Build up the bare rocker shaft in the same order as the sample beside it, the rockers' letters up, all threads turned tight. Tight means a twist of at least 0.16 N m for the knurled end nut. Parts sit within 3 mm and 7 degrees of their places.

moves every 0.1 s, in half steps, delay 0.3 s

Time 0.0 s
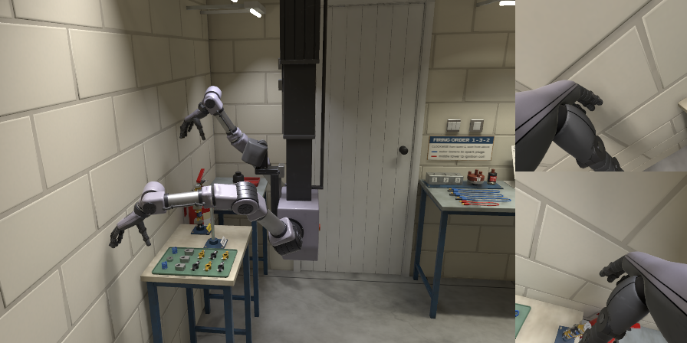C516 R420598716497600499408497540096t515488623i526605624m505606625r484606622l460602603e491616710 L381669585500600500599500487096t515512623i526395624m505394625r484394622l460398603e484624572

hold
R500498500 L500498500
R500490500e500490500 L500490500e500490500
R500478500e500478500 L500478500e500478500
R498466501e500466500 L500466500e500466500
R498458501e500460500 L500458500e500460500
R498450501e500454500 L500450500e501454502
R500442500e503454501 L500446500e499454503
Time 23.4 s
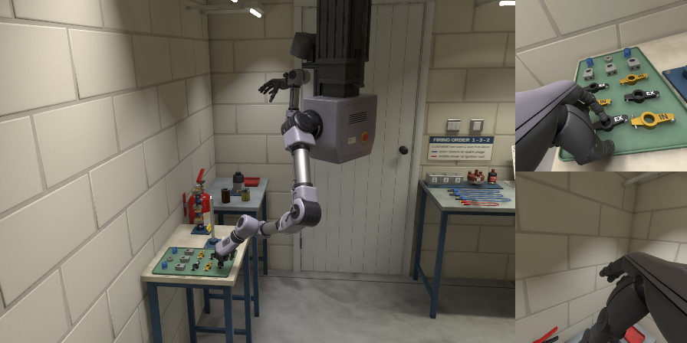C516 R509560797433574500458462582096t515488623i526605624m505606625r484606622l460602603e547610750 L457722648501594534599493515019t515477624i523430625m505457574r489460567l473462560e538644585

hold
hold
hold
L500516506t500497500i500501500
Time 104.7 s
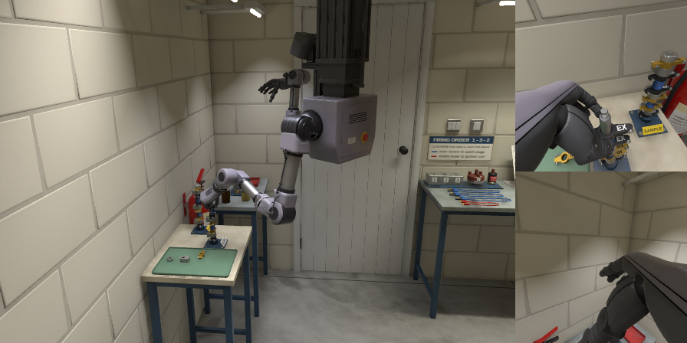C516 R509560797433574500458462582096t515488623i526605624m505606625r484606622l460602603e547610750 L439680703506588547600491504015t514475624i522435626m505455563r488457556l472460551e519661629

L496494476498500501500t501511501i501488500m500502507r500501506l500501504
L489496455494500500500t500511501i501489500m500500506r500501506l500501505
L474520435t500511500i501489500m500500505r500501505l500501504
L461546429498498501500t500507500r500501504l500501504
L454566427502496499500t500503500l500501502
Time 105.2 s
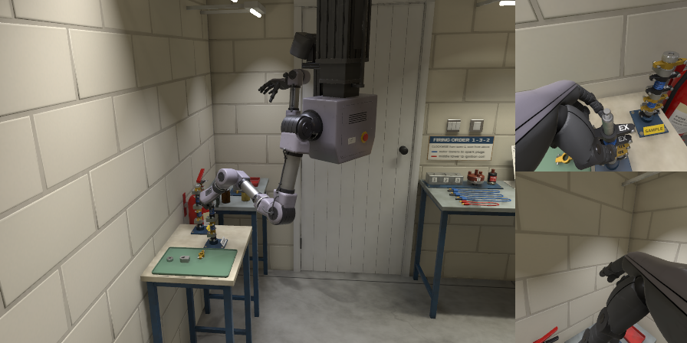C516 R509560797433574500458462582096t515488623i526605624m505606625r484606622l460602603e547610750 L438680701506589546600491504029t515485624i523424626m505457569r488458560l473461554e519660626

L453574434i500499500
L451576436503496501500
L454576437503496501500
L454578437503496501500
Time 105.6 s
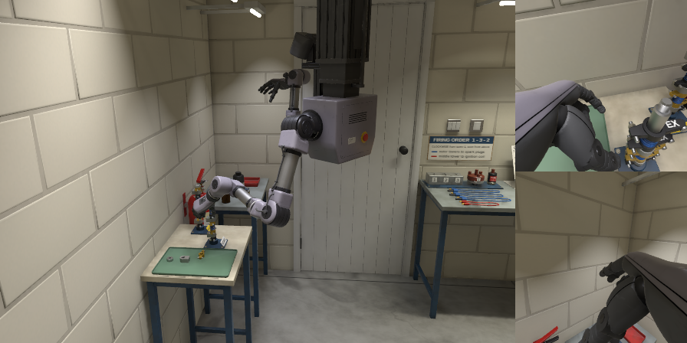C516 R509560797433574500458462582096t515488623i526605624m505606625r484606622l460602603e547610750 L431688686505589544599491506044t515495625i524413626m505457574r489460566l473462559e512654608

L451576436503496501500
L454574437502496499500
L455572441502496499500
L463558453
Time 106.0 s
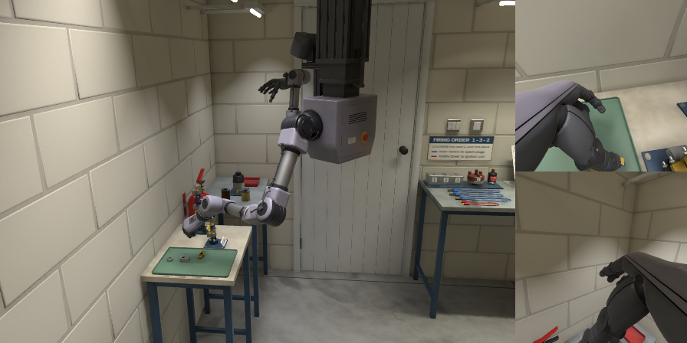C516 R509560797433574500458462582096t515488623i526605624m505606625r484606622l460602603e547610750 L421705673504589546599491508044t515494625i524413626m505457574r489460566l473462559e507649601

L474540466501498502500
L488520483
hold
hold
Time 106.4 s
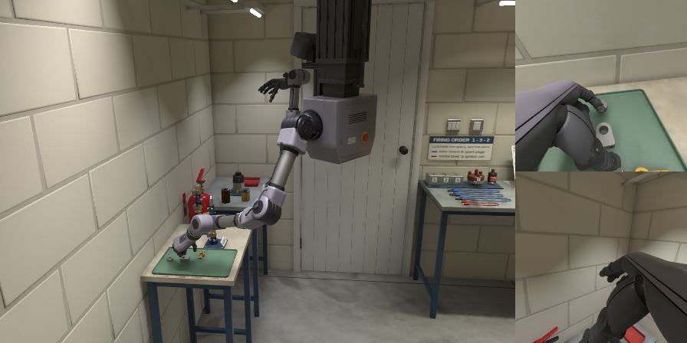C516 R509560797433574500458462582096t515488623i526605624m505606625r484606622l460602603e547610750 L412719661504588548599490510044t515494625i524413626m505457574r489460566l473462559e503648604

hold
L503520508500498500500t500501500i500501500
L503536514t500497500i499504500
L503530514t500494500i499508500
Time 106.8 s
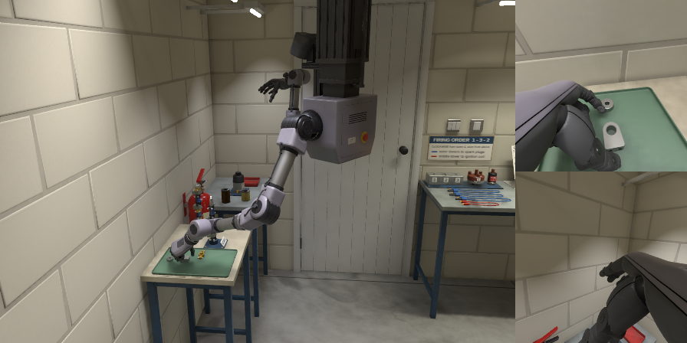C516 R509560797433574500458462582096t515488623i526605624m505606625r484606622l460602603e547610750 L410722658503588548599491510044t515494625i524413626m505457574r489460566l473462559e503649605

L500512506t500491500i499510500
L500504500t500491500i499511500
Lt500492500i499505500
Lt500492500i499505500
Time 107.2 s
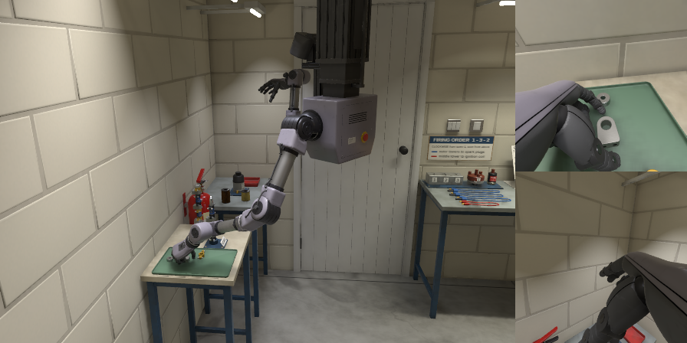C516 R509560797433574500458462582096t515488623i526605624m505606625r484606622l460602603e547610750 L410727661503587548599491511040t515492625i524417626m505457574r489460566l473462559e503651610

Lt500503500
Lt500497499i499511498m500500499r500500499l500500499
L500496500t501490498i499516496m500500497r500500497l500500497
L500478500500504500500t502484497i499517495
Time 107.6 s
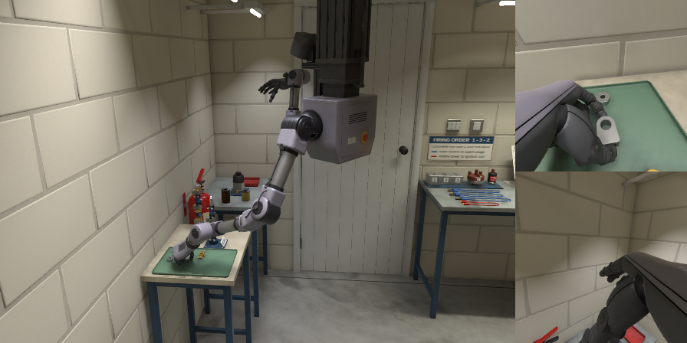C516 R509560797433574500458462582096t515488623i526605624m505606625r484606622l460602603e547610750 L410728661503588548599491511025t515482625i523427626m505457574r489460566l473462559e503651610

L501454502500510500500i499514496m500500497r500500497
L506432506500524500500t503481497i499517496m500500497r500500497l500500498
L514420510500540500500t502482497m500500497l500500498
L522412516500552500500m500500497r500500497l500500498
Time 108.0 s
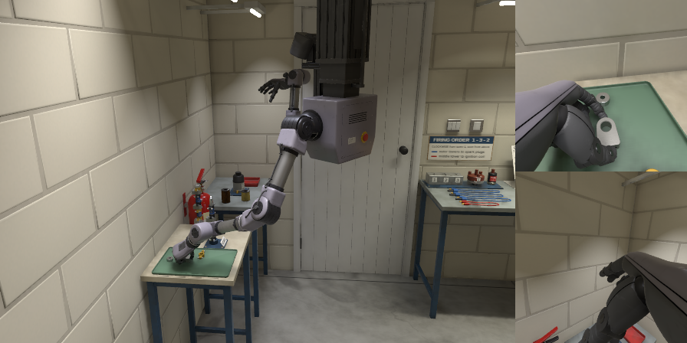C516 R509560797433574500458462582096t515488623i526605624m505606625r484606622l460602603e547610750 L411726661503588548599491510024t514484624i522431625m505457571r489460564l473462557e503651609

L530410520501560497500t503485497i499516495m500500497l500499498
L534406525501564497500t503489499i499512497m500500497r500499497l500499498
L534404527499566498500t503492499i499509498m500500497r500499497l500499498
L536406526499566498500t502492499i499507498m500499498l500499498
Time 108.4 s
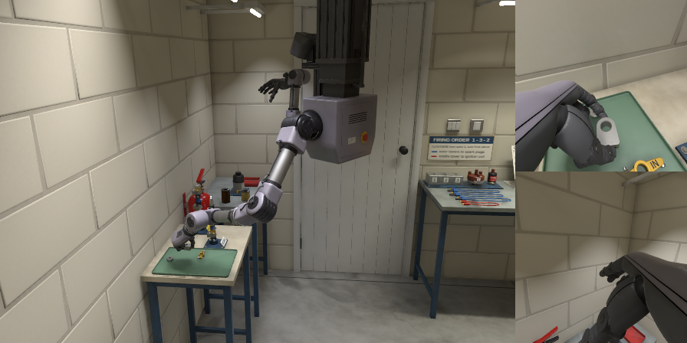C516 R509560797433574500458462582096t515488623i526605624m505606625r484606622l460602603e547610750 L414710663515588546598492485024t513483624i522431626m505457568r489460560l473462555e498641596

L539404527501566497500t502493499r500499499
L537402528502566499500i500506498l500499500
L535406530502566499500t502490499i499509498
L534414539501566497500t502486498i499512497
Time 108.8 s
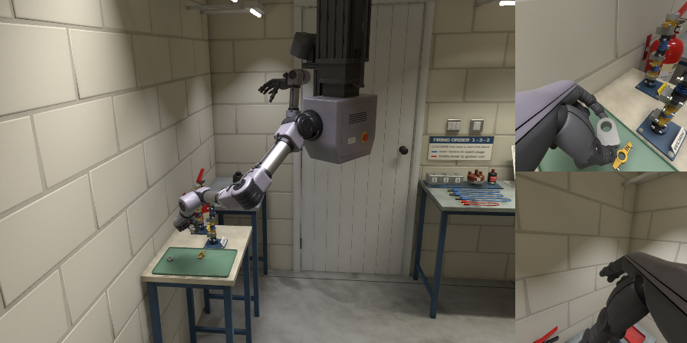C516 R509560797433574500458462582096t515488623i526605624m505606625r484606622l460602603e547610750 L422691667534588534581491443025t514484624i522431626m505456564r488459557l473461552e485622586

L534422550501564497500t502482497i499516496r500499500
L530440570501554497500m500499499l500500499
L527456586499546498500t502483497r500499499
L521476601500534500500t503485498i499515496
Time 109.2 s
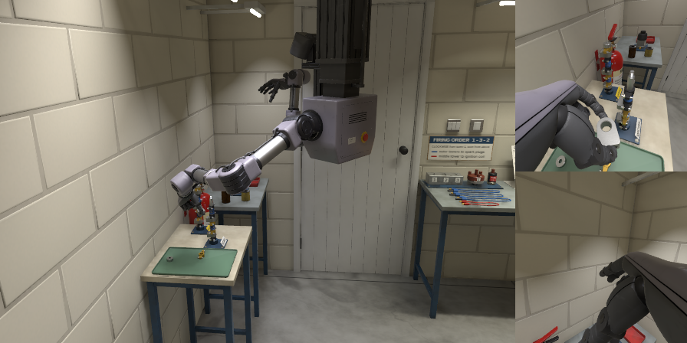C516 R509560797433574500458462582096t515488623i526605624m505606625r484606622l460602603e547610750 L431670674546588512541491409025t515484624i522431626m505456564r488458557l472460552e475615592

L513490603500526500500t503487498i499513496
L510496587500520500500t503489499i499512497
L508498563500514500500t502490499i499511498
L503500528
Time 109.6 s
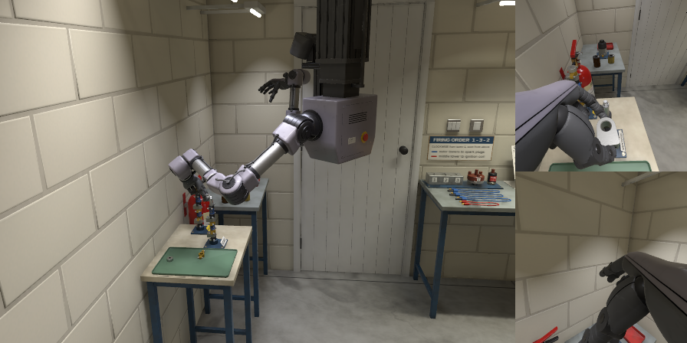C516 R509560797433574500458462582096t515488623i526605624m505606625r484606622l460602603e547610750 L436662689548588499515491402025t514483624i522431626m505455563r488457556l472460551e474630612

Li499510498
Lt501491499i499509498
Lt501493499i499507498m500501501r500501501
L500502500t501496500i499505499m500501502r500501502l500500502
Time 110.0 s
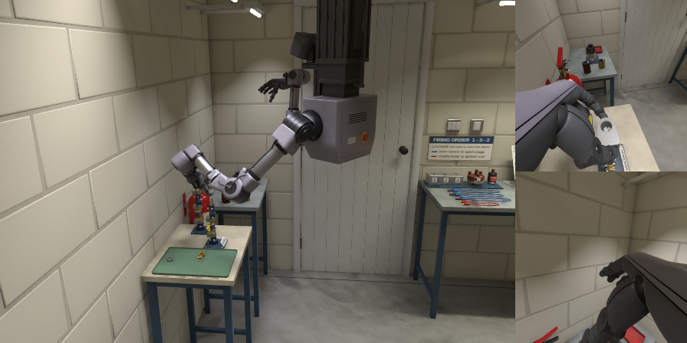C516 R509560797433574500458462582096t515488623i526605624m505606625r484606622l460602603e547610750 L437662703548588494504491401025t515484624i522431626m505455563r488457556l472460551e475638632

L501508502500496500500i500504499m500501504r500502504l500501503
L500516506500494500500i500505499m500501504r500501504l500501503
L499524504t502493499i500506498
L501530502t502492499m500500501r500500501
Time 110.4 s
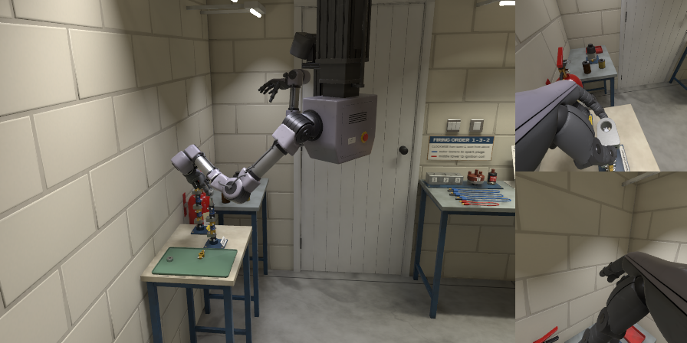C516 R509560797433574500458462582096t515488623i526605624m505606625r484606622l460602603e547610750 L437662703548588494504491401026t514484624i522431626m505456564r488458557l472460551e475638632

L502536499t501491499m500500499r500500499
L500542500t501488499i499511498m500499498l500500499
L498540501t502483497i499516496r500499498l500499498
L500532500t502482497i499518495m500499498r500499498
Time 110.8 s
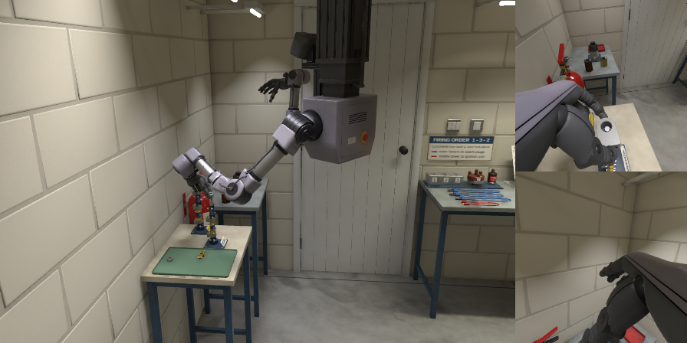C516 R509560797433574500458462582096t515488623i526605624m505606625r484606622l460602603e547610750 L437668704548588495507491401025t515484624i522431626m505456568r488459560l473461554e477640633

L500518500t502485498i499515496m500500497r500499498l500499498
Lt502488498i499513496m500500497r500499498
Lt502490499i499511498
Lt502492499i499509498
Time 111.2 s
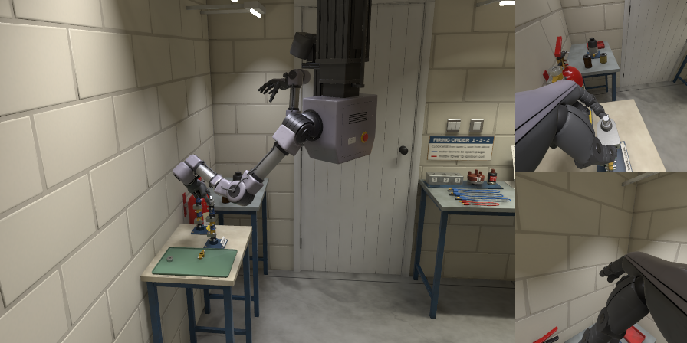C516 R509560797433574500458462582096t515488623i526605624m505606625r484606622l460602603e547610750 L437675704548588495507491401024t514483624i522431626m505455566r488458558l472460553e479641634

Lt502494500i500506499
L500502500t501498500i500502499
Lt499500500i500500499
L500502500t499500500
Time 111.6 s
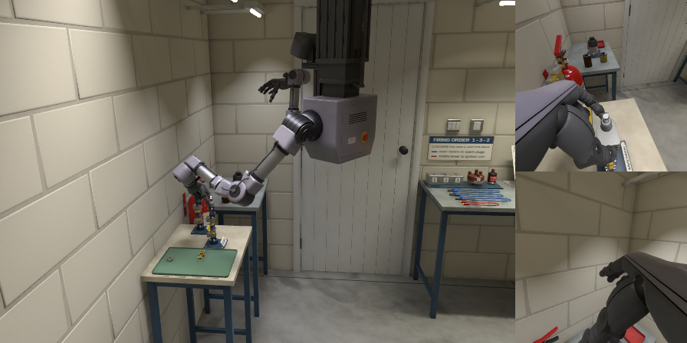C516 R509560797433574500458462582096t515488623i526605624m505606625r484606622l460602603e547610750 L437676704548588495507491401025t514484624i522431626m505455563r488457556l472460551e479642634

Lt500501500i500499500
hold
Lt500503499i500497500
L500498500t500506500i501492500m500501504r500501503l500501502
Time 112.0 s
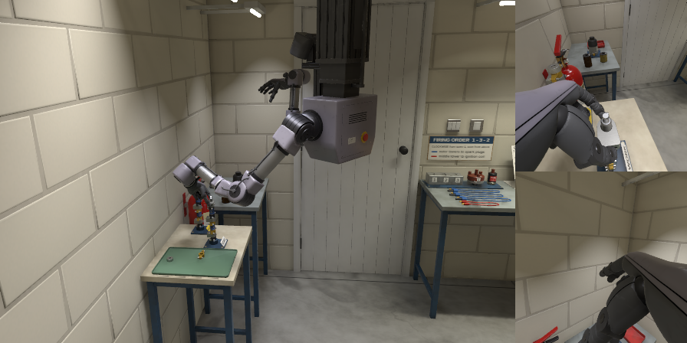C516 R509560797433574500458462582096t515488623i526605624m505606625r484606622l460602603e547610750 L437676704548588495507491401027t514485625i523430625m505455563r488457556l472460551e479642635

L500494500500498500500i501490500m500501507r500502506l500501504
L500484500500496500500t501502500m500502507r500503507l500501504
L499474498500490500500t501499500i500497500m500500506r500502506l500501505
L501476497500476500500t501497500m500500505l500501504
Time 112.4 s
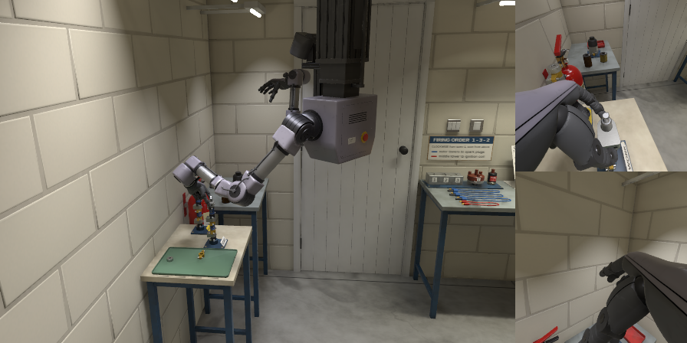C516 R509560797433574500458462582096t515488623i526605624m505606625r484606622l460602603e547610750 L437676704548588495507491401032t514488624i523426626m505456564r488457557l472460552e479642635

L500486494498460501500r500500502l500501503
L502496493498446501500
L502498493498438501500r500500501
L506500492501436502500l500500501
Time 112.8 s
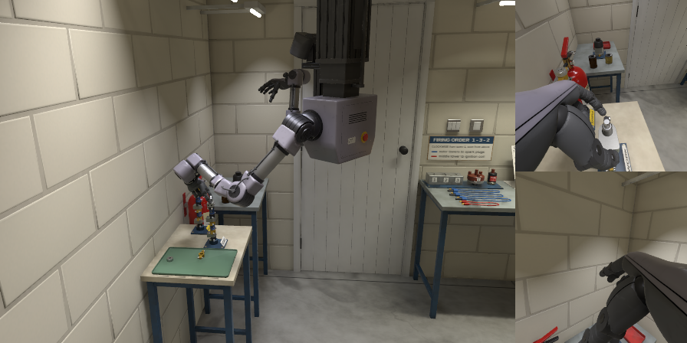C516 R509560797433574500458462582096t515488623i526605624m505606625r484606622l460602603e547610750 L437671704548588500516491402036t515490624i524419626m505457572r489460565l473462558e479641630

L506500492501436502500
L506500494499436503500
L505500496499436503500
L507502496498436501500
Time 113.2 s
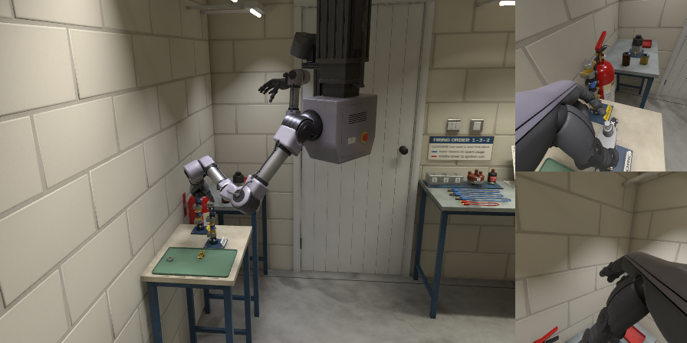C516 R509560797433574500458462582096t515488623i526605624m505606625r484606622l460602603e547610750 L437671703543588518555490417035t515488625i524419626m505457574r489460566l473462559e485642615

L507502496498436501500
L508502497499436503500
L508502497499438503500
L508500499498444501500
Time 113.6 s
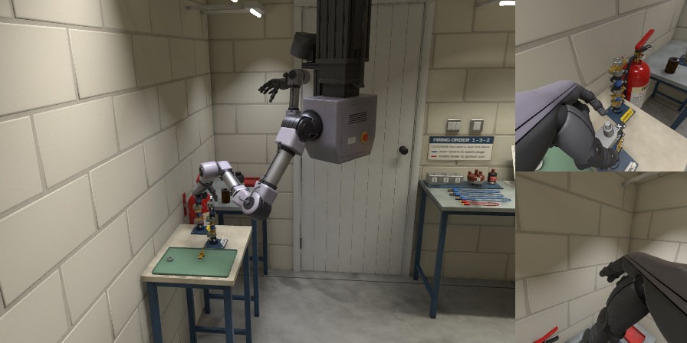C516 R509560797433574500458462582096t515488623i526605624m505606625r484606622l460602603e547610750 L438671702527589536590490456035t515488625i524419626m505457574r489460566l473462560e500651614

L504500501496456501500
L503502501498474501500
hold
hold
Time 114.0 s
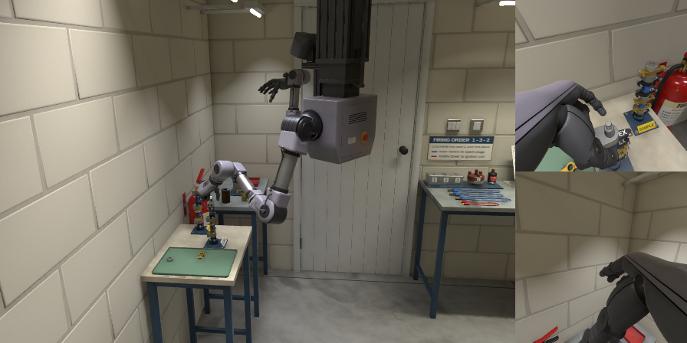C516 R509560797433574500458462582096t515488623i526605624m505606625r484606622l460602603e547610750 L439671701510589544599492494035t515488625i524419626m505457574r489460566l473462560e512658624

hold
hold
hold
L501518502497498499500t500497500i500503500
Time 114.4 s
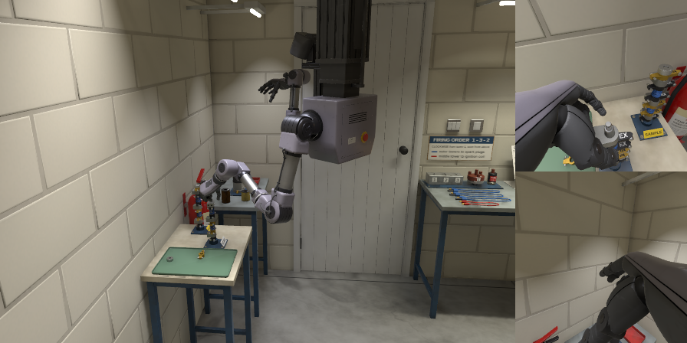C516 R509560797433574500458462582096t515488623i526605624m505606625r484606622l460602603e547610750 L439671701505590544600492505035t515488625i524419626m505457574r489460566l473462560e516660630

L501532502499496498500t500494500i499507500
L501528502t500491500i499510500
L499514498t500489500i499511500
L500504500t500490500i500505500
L500502500t500495500i500505500
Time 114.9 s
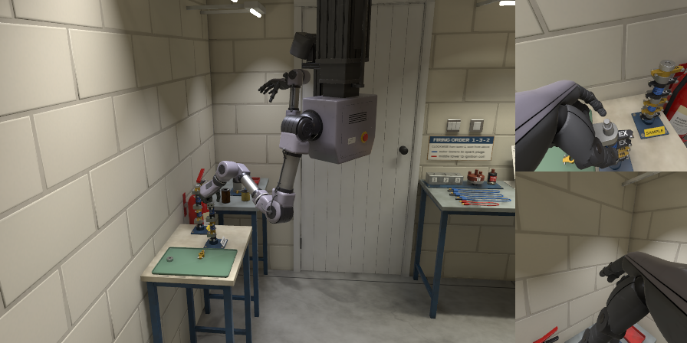C516 R509560797433574500458462582096t515488623i526605624m505606625r484606622l460602603e547610750 L439674702505590544599491506031t515486625i523422626m505457574r489460566l473462560e518661631

Lt500497500i500504500
Lt500498499i500504499
Lt500491497i499509497m500500498r500500498l500500498
Lt501484495i499514495m500500497r500500497
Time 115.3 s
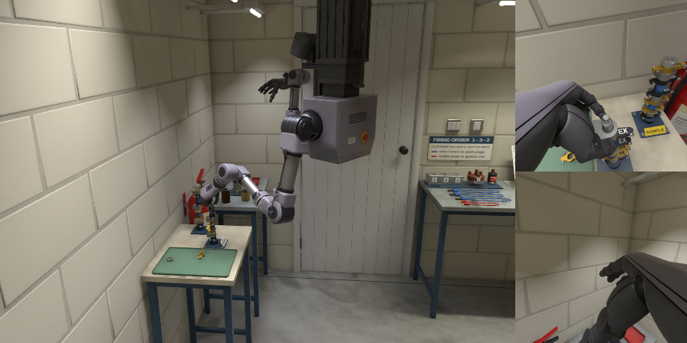C516 R509560797433574500458462582096t515488623i526605624m505606625r484606622l460602603e547610750 L439676702505590544599491507015t515475625i522431626m505457574r489460566l473462560e519661631

L500496500t502483495i499515495m500500497l500500497
L500494500498502501500i499516495m500500497r500500497
L498494501499514503500t503484496m500500497r500500497l500500498
L496496499500528500500m500500497l500500498
